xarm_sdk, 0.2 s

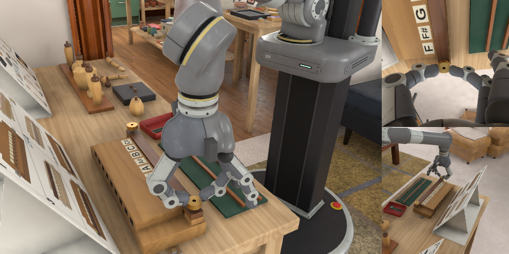R 742 203 74, 0 0 -100, -90 44 0, 18, tips 0 -24 158, 30 94 176, 0 17 161, -30 95 176. Camera 1088 528 476, -63 -62 -48, -71 71 1
arm.set_servo_cartesian([741.7, 202.7, 74.0, 180.0, 0.0, -116.0])
arm.set_gripper_position(102)
arm.move_thumb(0.0, -24.3, 158.2)
arm.move_index(30.3, 94.4, 176.4)
arm.move_middle(0.0, 17.3, 160.7)
arm.move_ring(-30.3, 95.0, 175.8)

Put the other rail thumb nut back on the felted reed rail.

arm.set_servo_cartesian([742.0, 202.3, 82.2, 180.0, 0.0, -116.0])
arm.set_gripper_position(139)
arm.move_thumb(0.0, -28.3, 158.2)
arm.move_index(30.3, 94.3, 176.5)
arm.move_middle(0.0, 21.3, 160.7)
arm.move_ring(-30.3, 95.0, 175.5)
